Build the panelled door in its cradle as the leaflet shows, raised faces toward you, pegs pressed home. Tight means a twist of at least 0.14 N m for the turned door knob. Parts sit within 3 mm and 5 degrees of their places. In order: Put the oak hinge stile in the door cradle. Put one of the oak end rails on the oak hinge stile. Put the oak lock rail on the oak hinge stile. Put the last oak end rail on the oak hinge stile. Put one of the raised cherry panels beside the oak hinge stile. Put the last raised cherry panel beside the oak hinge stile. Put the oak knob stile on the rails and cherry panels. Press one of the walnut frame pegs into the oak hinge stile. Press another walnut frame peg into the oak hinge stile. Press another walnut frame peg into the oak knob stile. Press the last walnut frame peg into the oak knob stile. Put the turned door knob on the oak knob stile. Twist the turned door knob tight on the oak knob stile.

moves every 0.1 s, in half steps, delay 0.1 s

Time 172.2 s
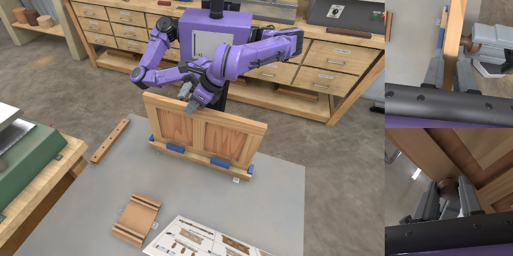C550 R487613376462500407552583479032e434642452 L492612367456588518538500593020e577581413

hold
hold
hold
R502500502500500500510
hold
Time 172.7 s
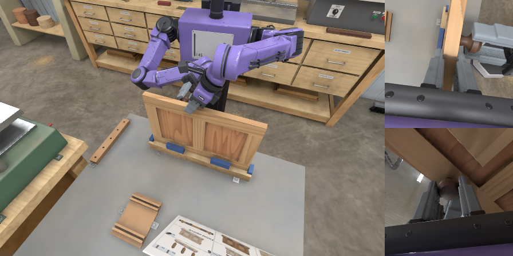C550 R487613376462500407556580477032e434644453 L492612367456588518537500593020e577581413

hold
hold
R502498500510500527500
R500498498527500570500
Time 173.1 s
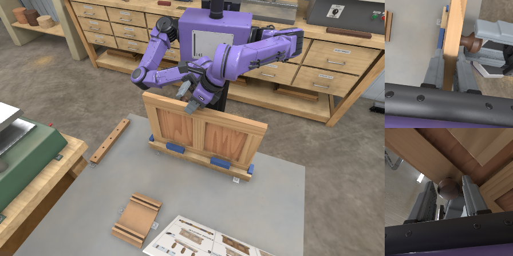C550 R487613377462500407556580477042e434644453 L492612367456588518537500593020e577581413

R498498498545500613500e477450486
R498500498555500638500
R500500500558500646500
R500500500558500648500
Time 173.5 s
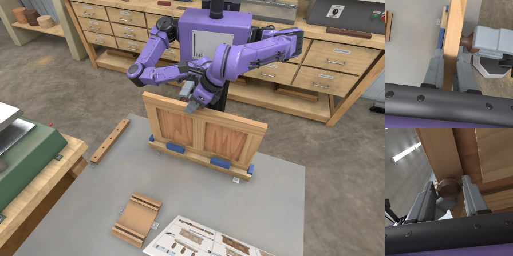C550 R487613376462500407501600499042e431637451 L492612367456588518537500593020e577581413

R500500500558500648500
R500500500560500648500
R500500500560502648500e487410491
R500500500560502648500
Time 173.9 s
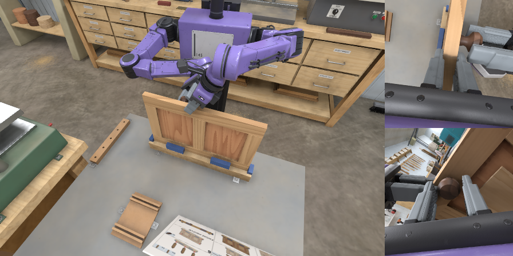C550 R488613376463499407428563529042e427623449 L492612367456588518537500593020e577581413

R500500500558500648500
R500498500558500648500
R500500502558500648500e508408503
R500498502558500648500
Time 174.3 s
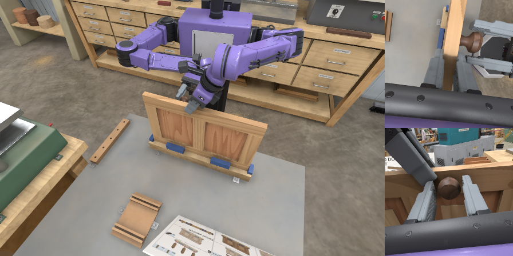C550 R488613376463499407409479537042e427608448 L492612367456588518537500593020e577581413

R500500500560502646500
R500498500560502646500
R498500500560502648500e529410514
R500500500560500648500
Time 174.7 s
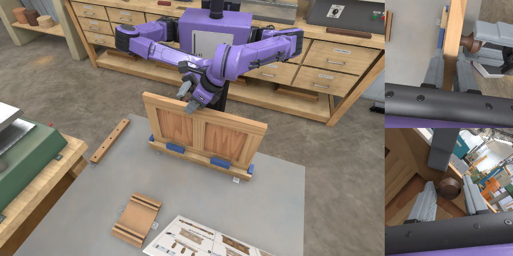C550 R488613376462499407459411517042e430592449 L492612367456588518537500593020e577581413

R498500500560500648500
R500498500558500646500
R500498502558500646500e546420525
R500500502558500646500
